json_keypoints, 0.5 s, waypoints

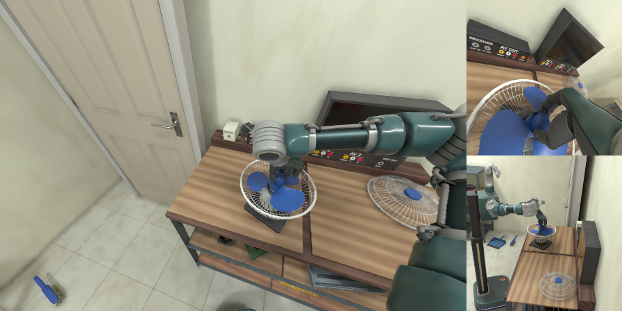R 454 -215 194, 0 2 -100, 43 -90 -1, 26, tips 15 23 125, 24 63 125, 6 65 126, -10 43 56, -22 42 51. Base. Camera 138 -17 594, 73 -10 -67, -14 -99 0
{"arm": {"points": [453.2, -217.3, 313.8, 443.7, -194.4, 194.1, 463.4, -236.2, 193.5], "thumb": [15.4, 22.7, 124.6], "index": [24.1, 62.9, 125.2], "middle": [6.2, 65.0, 126.0], "ring": [-10.4, 42.5, 55.9], "little": [-21.9, 41.8, 50.8]}, "base": [0.0, 0.0, 0.000]}

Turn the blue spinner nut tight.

{"arm": {"points": [452.6, -212.9, 313.8, 451.4, -196.8, 193.9, 453.0, -228.3, 193.8], "thumb": [16.1, 34.7, 122.4], "index": [22.8, 55.5, 123.0], "middle": [6.0, 53.2, 121.1], "ring": [-10.6, 42.6, 55.7], "little": [-21.5, 41.7, 50.7]}}
